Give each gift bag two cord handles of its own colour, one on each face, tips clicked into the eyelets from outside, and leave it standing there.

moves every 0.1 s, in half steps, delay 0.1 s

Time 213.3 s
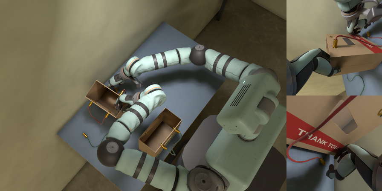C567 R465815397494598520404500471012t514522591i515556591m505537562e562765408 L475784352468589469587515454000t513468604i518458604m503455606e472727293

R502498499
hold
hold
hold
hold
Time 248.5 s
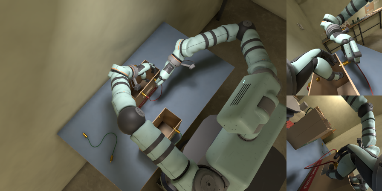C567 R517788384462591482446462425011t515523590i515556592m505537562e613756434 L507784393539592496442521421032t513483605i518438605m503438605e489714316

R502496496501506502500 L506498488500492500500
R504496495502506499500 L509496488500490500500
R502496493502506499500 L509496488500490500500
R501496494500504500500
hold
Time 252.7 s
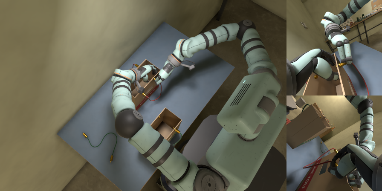C567 R515787385461591484442462428000t515531590i516543591m506538552e613755434 L509784391539592500449521417031t510482604i518437606m503438605e488710312

L513502490
R490496510 L511500492t517505500i503505499
R488496514500498500500 L508500494498500497500i503505499
R486496518500496500500 L504498499498496497500
R481496522503496500500 L501498502498496497500t517505500
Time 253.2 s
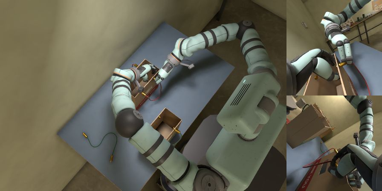C567 R515787386461591483443462427000t515531590i516543591m506538552e612756434 L508784392539592500450521416032t512483604i518438605m503438605e488711313

R478496527503494500500 L499498506499494498500i502505499
R477496530500492500500 L499498508499494498500
R476498531500492500500 L497500510498494497500
R475500529500492500500 L497502510498492497500
R476500528500492500500 L499502508498492497500t516503499
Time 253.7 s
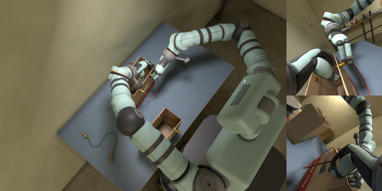C567 R511786392463591481449463422000t515531590i516543591m506538552e608758433 L503784397538592503457521412033t513484605i518439605m503438605e489713315

R478500524500494500500 L501502504498494497500i503505500
R482500519 L506502501t515503499
R485500514501498502500 L509502498
R492500509 L508502497499508498500t515502500
R496498505 L505500496499514498500i502504500
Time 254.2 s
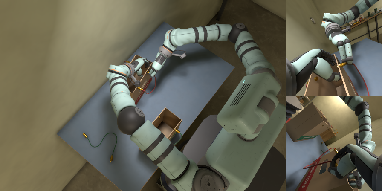C567 R509787395463591479453462420000t515531590i516543591m506538552e606759433 L501784400539592504458521412033t514485604i518439605m503438605e489715317

R500498500 L503498498496516498500
R502498499 L502498496497516500500
R503498498 L502498496499512498500t508500499i501503499
L501496494499508498500t507499499i501501499e499524506
R500498497t500508495i501494495m500500502 Lt504499500
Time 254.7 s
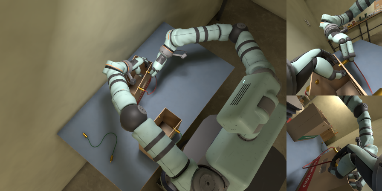C567 R509787395463591480452463420000t515531590i516543591m506538552e606759433 L500784400540592498449521417032t523485604i519442605m503439605e491720320

Rt500499500i500505499m500499506 Lt502499500i500498500
Rt499492500i498512500m500498507 Lt499499500
Rt498490501i495514500m500499507 Lt497499500i498497500
Rt498490501m500500505 Lt496498500
Rt499496500i498504500 Lt491499500
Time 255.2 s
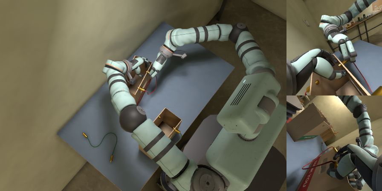C567 R509787395463591479452462420011t514523591i515556591m506536561e606759433 L500784400540592498448521417032t522484605i518440605m503439605e490720320

Lt491499500i499499501
R500494497t500498500i500503501
R502486496i500503500 L499488498
R505476494 L497478500
R508460491 L497464500
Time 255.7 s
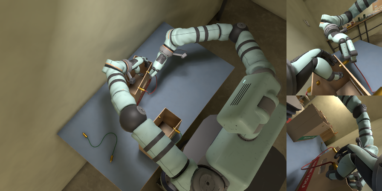C567 R510785394463591479452462420016t514520591i514559591m506537562e607758433 L500782400540592498448520417032t513483605i517439606m503438605e491720320

R512450489 L497452500
R512450489e503468508 L496452498
R510458490 L498462497
R507476492 L499478498
L500492497
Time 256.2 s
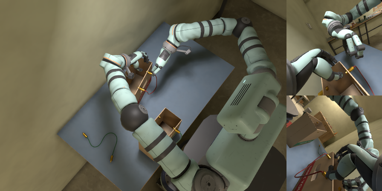C567 R512774392463591480452463420016t514520591i514559591m506537562e608751435 L499773401539592498448520417032t513483605i517439606m503438605e492715319

hold
hold
hold
L492480483501498502500
L482464466505496504500
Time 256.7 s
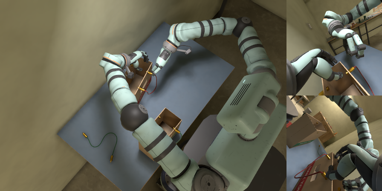C567 R512774393463591479452462420016t514520591i514559591m506537562e608751435 L498771400539592498449520417032t513483605i517439606m503438605e491713318

L470462447511488512500
L462468431516480518500
L462474423517478522500
L464480427517478522500
L465484431515478523500
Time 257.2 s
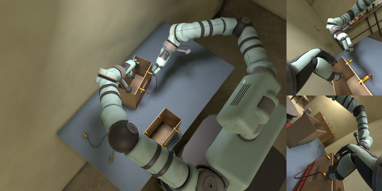C567 R512774392463591479452462420016t514520591i514559591m506537562e608751435 L488764384522596518460525412032t513483605i517439606m503438605e483697293

L466486433515476523500
L465488434513472520500
L460492435511470517500
L460498440506468511500
L460506447504466505500
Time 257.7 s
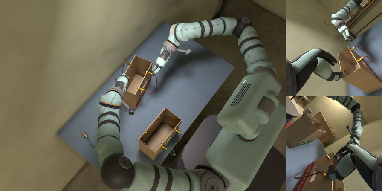C567 R512774392463591479452462420016t514520591i514559591m506537562e608751435 L477763367499595531480530407032t513483605i517439606m503438605e481692269

L460510455503464500500
L459512456502462499500
L459512459503462498500
L460512457503464498500
L460512457503464498500
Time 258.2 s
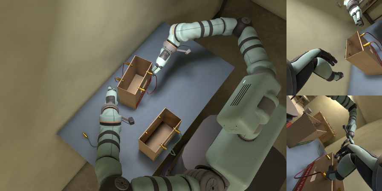C567 R512774392463591479452462420016t514520591i514559591m506537562e608751435 L465766355489594532514533407032t513483605i517439606m503438605e480694257

L461510459503462498500
L461510459504462499500
L461512459503464500500e490532467
L460512460503464500500e487540467
L459512459504464499500e491534474
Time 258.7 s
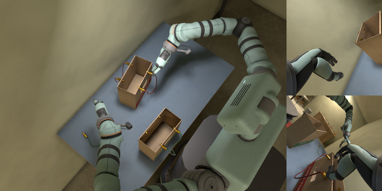C567 R512774392463591479452463420016t514520591i514559591m506537562e608751435 L453770344479593530546536419032t513483605i517439606m503438605e478702247

L460512457504462499500e494524482
L461510459503462500500
L461510459503464500500
L463512461504464502500
L473508471504472502500
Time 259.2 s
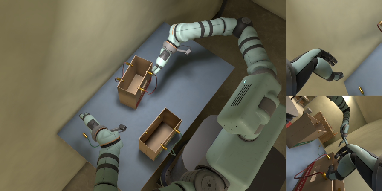C567 R512774392463591479452463420016t514520591i514559591m506537562e608751435 L440775332469592524572539443032t513483605i517439606m503438605e477707243

L483504481503482500500
L492500489
hold
hold
L503496500
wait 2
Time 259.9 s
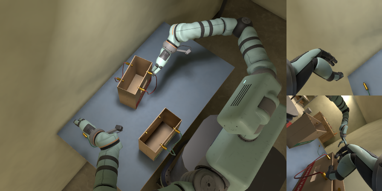C567 R512774392463591480452463420016t514520591i514559591m506537562e608751435 L438775330468592523575539447032t513483605i517439606m503438605e477708242

L503496500
L504496502
hold
hold
hold
L502498499e497508502
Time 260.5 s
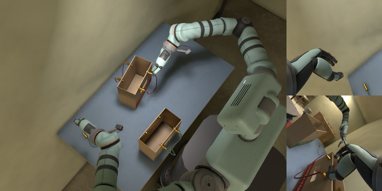C567 R512774392463591480452463420016t514520591i514559591m506537562e608751435 L439775331468592523575539447032t513483605i517439606m503438605e477708243

Le493530490
Le491546482
Le491552482
Le492552483
Le493550485
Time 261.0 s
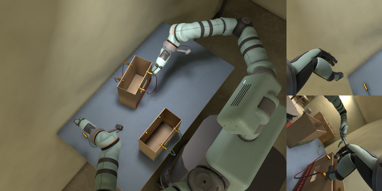C567 R512774392463591480452463420016t514520591i514559591m506537562e608751435 L438775331468592523575539447032t513483605i517439606m503438605e476718238

Le493554488
Le494552492
Re497502500 Le495554494
Le497572490
L502498499e498572494
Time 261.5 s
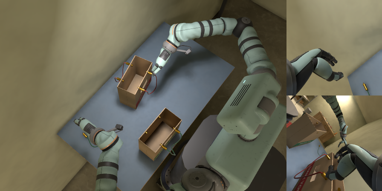C567 R512774392463591479452463420016t514520591i514559591m506537562e608751435 L439775331469592522575539447032t513483605i517439606m503438605e475733234

Le499570498
Le501580502
Le505586506
Le509596516
Le514602525
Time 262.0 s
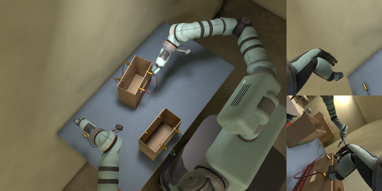C567 R512774392463591480452463420016t514520591i514559591m506537562e608751435 L439775331469592523575539447032t513483605i517439606m503438605e476754234

Le520608533
L502496499e519580531
Le509536518
hold
hold
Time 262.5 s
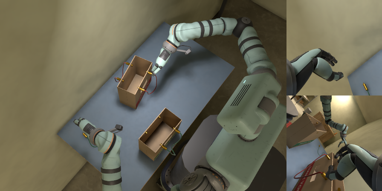C567 R512774392463591479452463420016t514520591i514559591m506537562e608751435 L438775331468592523575539447032t513483605i517439606m503438605e480770239

hold
L502496499500498500500
Lt500503501i500495501m500504498
Lt500512501i499486501m501517488
Lt500521500i497477499m501522474
Lt500523498i496478497m502520463
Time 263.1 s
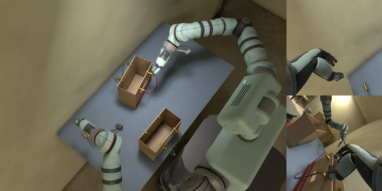C567 R512774392463591480452463420016t514520591i514559591m506537562e608751435 L438775331468592523576539448037t513489606i517430607m504449599e479770239

Lt500518498
Li498493498
Lm500501495
Lm500500496
hold
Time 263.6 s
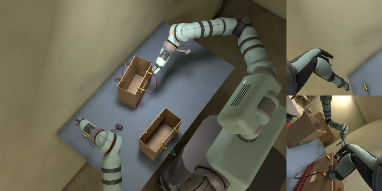C567 R512774392463591480452463420016t514520591i514559591m506537562e608751435 L438775331468592523576539448060t513510603i513411604m505464564e479770239

hold
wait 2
Rt500499502i499501503m499500502
Rt500493508i499509510m499501513
Rt501482514i501520514m498512531
Rt500475511i502523510m498539540
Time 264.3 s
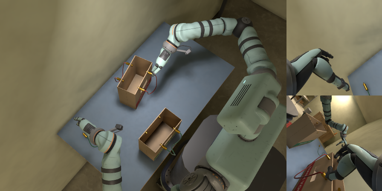C567 R512774392463591480452463420028t514513598i513569601m505537575e608751435 L438775331468592523576539448061t513511603i513411604m505464562e479770239

Rt500477505i504518504m499550530
Rt498486499i504509499m500538513
Rt498493499i503505499m500522501
Ri501503499m500509499
hold
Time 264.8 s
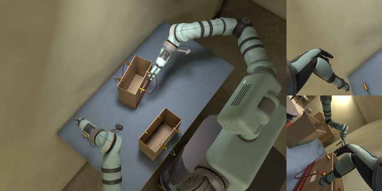C567 R512774392463591480452463420081t513490603i518589604m503587605e608751435 L438775331468592523576539448061t513511603i513411604m505464562e479770239

hold
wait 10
Rt500506501i500495501m500497500 L502506499500494500500t500493502i500507502
Rt500512501i500488501m500491500 L500514500502484499500t500489499i500513496
Rt500515501i500484501m500487500 L497524502503476498500t500486494i500516490
Rt500513500i500487500m500487500 L495530504505470496500t500487488i500513486
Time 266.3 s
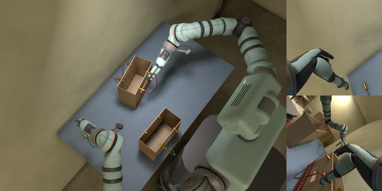C567 R512774392463591480452463420073t512497604i518581605m503584605e608751435 L438778331467592521580539454048t513503604i513421604m505464562e480774242

Rt500511500i500488500m500487500 L495534504505466496500t500490488i500509490
Rt500513500i500488500m500488500 L495534504505464496500t501489492i501510496
Rt500507500i500495500m500488500 L495534504505466496500t501489496i501510499
Rt500506500i500495500m500495500 L495534504505466496500t501490498i501510500
Rt500503500i500497500m500495500 L495534504504466499500t500496499i500505500
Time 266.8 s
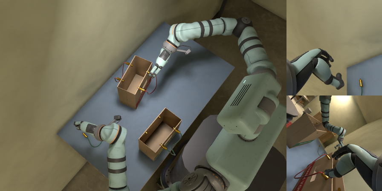C567 R512774392463591480452463420039t512514605i518565605m503565605e608751435 L436788332466593515592537483021t514485591i514439592m505464562e484785254

Rm500501500 L495534504504466499500t500496500i500504500e517530545
Rt501509498i500493499m500497499 L495534504506464501500t500501500i500501499e517526545
Rt500502500i500499500m500499500 L495534504506464501500t500499499i501506498m500500499
Rt501508499i500494499m500496500 L495534504506466498500t500500499i500501500m500499500
Rt500497501i500503501m500500501 L494534502506468495500t501496500m500500501
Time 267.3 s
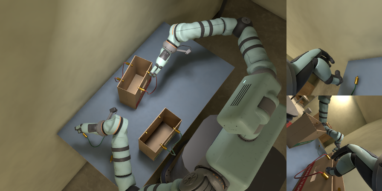C567 R512774392463591480452463420028t513520604i518559605m503562605e608751435 L434798333463593508592536516014t514481590i515445591m505464562e489793266

L496532501508468491500t500496499i500502499m500500499
L496528501512470489500t500499500i500499500m500500501
L494526502512472486500t500499500i500502500m500500499
L493526500513472485500i499498501m500500501
L494526499515474483500i500499501e508500534
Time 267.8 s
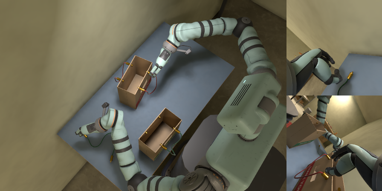C567 R512774392463591480452463420032t513518605i518562606m503562605e608751435 L432808334473596507585521548011t514478590i515445591m505463562e495797278

L494524499516474485500e506498531
L496524501516474485500i500499500e507498532
L494522499516474488500
L496516498513480490500
L499510498508488494500
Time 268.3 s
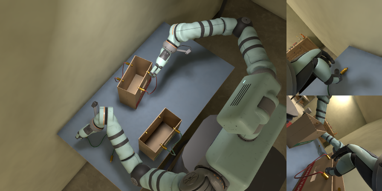C567 R512774392463591479452463420032t513517605i518562606m503562605e608751435 L431815334482597516574503567011t514478590i514444592m505464563e498797285

hold
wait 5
L500496497
hold
hold
L502508496
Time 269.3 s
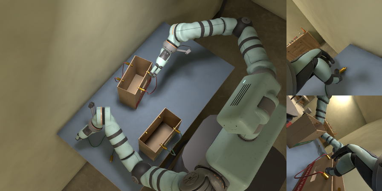C567 R512774392463591479452463420032t513517605i518562606m503562605e608751435 L430816334483597517572500570011t514478590i514444592m505464563e498797286

L501522494500498500500
L500540493
L500552493503498500500
L500542493
L501524494
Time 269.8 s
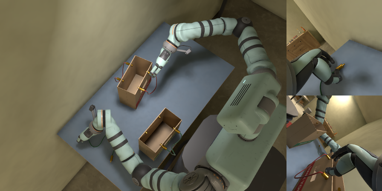C567 R512774392463591479452463420032t513517605i518562606m503562605e608751435 L430826333483597518571500571011t514478590i514444592m505464563e499799283

L502512499500500500500e494496495
L502506499
hold
hold
Lt500498501i500502501
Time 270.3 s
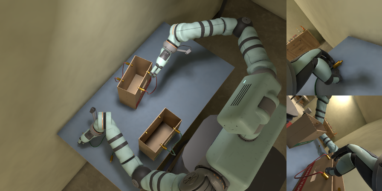C567 R512774392463591479452463420032t513517605i518562606m503562605e608751435 L430828333483597518571500571010t514477590i515444591m505464563e498798282

Lt500496501i500504501
Li500505500
Lt500496500i500505500
Li501505500
Li501505500
Lt500498500i501505500
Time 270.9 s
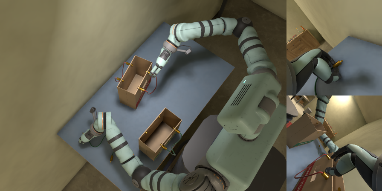C567 R512774392463591479452462420032t513517605i518562606m503562605e608751435 L430828333483597518571500571003t515473590i515451592m505464563e498798282

Lt500499499i500503499m500500499
Lt501492496i501508495m500500498
Lt502485492i503513491m500500497
R501496494 Lt502484491i503514490m500500497
R499496478 L502492499t502483492i503515491m500500497
